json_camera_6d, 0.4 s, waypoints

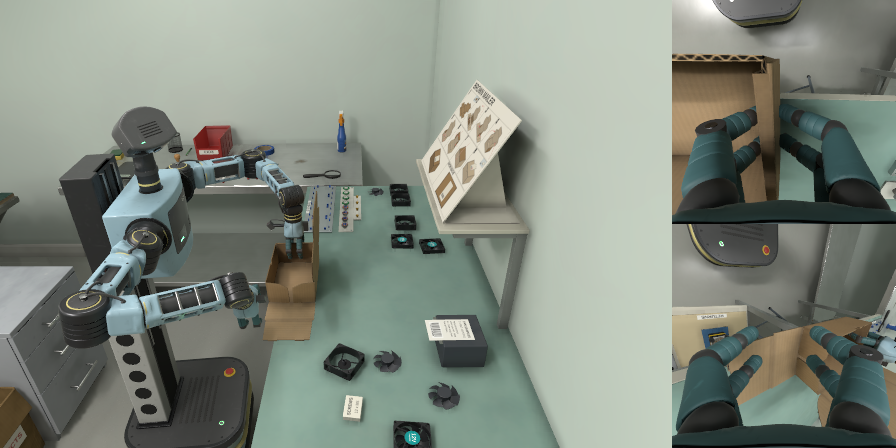R -233 236 1258, 0 37 93, -10 -93 37, 53, tips 19 -34 131, 19 35 131, -19 34 131, -19 -34 131. L -140 101 1588, 3 87 49, 2 -49 87, 4, tips 19 0 126, 19 -20 128, -19 -20 128, -19 0 126. Base. Camera 1698, -3 -87 -49
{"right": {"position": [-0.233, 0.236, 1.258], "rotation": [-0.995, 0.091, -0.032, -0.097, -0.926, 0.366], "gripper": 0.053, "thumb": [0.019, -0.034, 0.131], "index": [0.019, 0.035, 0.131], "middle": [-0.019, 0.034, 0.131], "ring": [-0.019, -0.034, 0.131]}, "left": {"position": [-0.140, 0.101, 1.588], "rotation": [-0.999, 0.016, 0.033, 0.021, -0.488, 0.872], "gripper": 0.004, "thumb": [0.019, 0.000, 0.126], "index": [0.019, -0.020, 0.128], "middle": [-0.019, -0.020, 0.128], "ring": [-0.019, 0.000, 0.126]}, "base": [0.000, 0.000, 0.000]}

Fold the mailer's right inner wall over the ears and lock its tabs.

{"right": {"position": [-0.257, 0.320, 1.263], "rotation": [-0.959, -0.114, 0.258, 0.087, -0.990, -0.112], "gripper": 0.053, "thumb": [0.019, -0.035, 0.131], "index": [0.019, 0.035, 0.131], "middle": [-0.019, 0.034, 0.131], "ring": [-0.019, -0.034, 0.131]}, "left": {"position": [-0.139, 0.110, 1.590], "rotation": [-0.999, 0.012, 0.031, 0.022, -0.493, 0.870], "gripper": 0.000, "thumb": [0.019, -0.007, 0.122], "index": [0.019, -0.011, 0.126], "middle": [-0.019, -0.011, 0.126], "ring": [-0.019, -0.011, 0.120]}, "base": [0.000, 0.000, 0.000]}
